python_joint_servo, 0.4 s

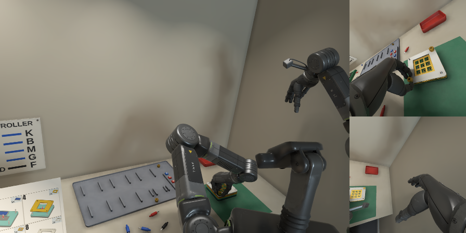R joints 148 8 -78 42 -94 106 -145, 545 -86 1294, 0 0 -100, 100 -1 0, 96, tips 15 -12 123, 21 106 124, 4 106 125, -13 107 122, -28 104 102. L joints 128 20 -118 111 80 -94 137, 499 125 850, 3 3 -100, -63 -78 -4, 18, tips 15 -30 124, 24 -64 126, 7 -63 125, -10 -42 58, -22 -40 53. Torso joints 162. Base. Camera -459 280 1599, 92 8 -39, 14 -99 10
right.servo_j([2.585, 0.137, -1.356, 0.730, -1.640, 1.854, -2.537])
right.gripper.move(0.096)
right.move_thumb(0.015, -0.012, 0.123)
right.move_index(0.021, 0.106, 0.124)
right.move_middle(0.004, 0.106, 0.125)
right.move_ring(-0.013, 0.107, 0.122)
right.move_little(-0.028, 0.104, 0.102)
left.servo_j([2.228, 0.351, -2.056, 1.939, 1.398, -1.632, 2.397])
left.gripper.move(0.018)
left.move_thumb(0.015, -0.030, 0.124)
left.move_index(0.024, -0.064, 0.126)
left.move_middle(0.007, -0.063, 0.125)
left.move_ring(-0.010, -0.042, 0.058)
left.move_little(-0.022, -0.040, 0.053)
torso.move(0.162)
base.move(0.000, 0.000, 0.000)

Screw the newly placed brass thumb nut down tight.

right.servo_j([2.585, 0.136, -1.356, 0.727, -1.641, 1.854, -2.538])
left.servo_j([2.218, 0.366, -2.053, 1.872, 1.431, -1.625, 2.367])
left.gripper.move(0.007)
left.move_index(0.023, -0.063, 0.126)
left.move_ring(-0.010, -0.040, 0.064)
left.move_little(-0.022, -0.039, 0.058)
